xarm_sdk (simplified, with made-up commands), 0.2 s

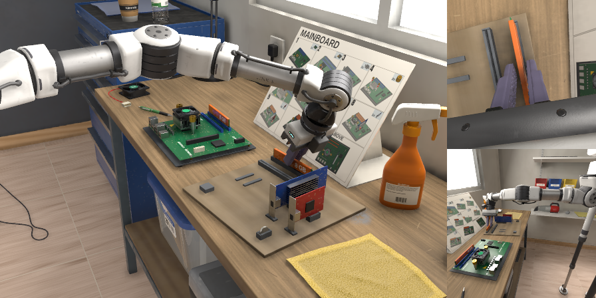R 879 -35 842, -7 48 -87, 99 13 0, 15. Base. Camera 284 -861 1363, 40 80 -44, 89 -45 -1
arm.set_servo_cartesian([879.4, -35.0, 842.0, -179.8, -29.0, 97.4])
arm.set_gripper_position(116)
base.move(0.0, 0.0, 0.0)

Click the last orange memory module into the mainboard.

arm.set_servo_cartesian([879.3, -35.2, 842.0, -179.6, -29.2, 97.3])
arm.set_gripper_position(22)
base.move(0.0, 0.1, 0.0)
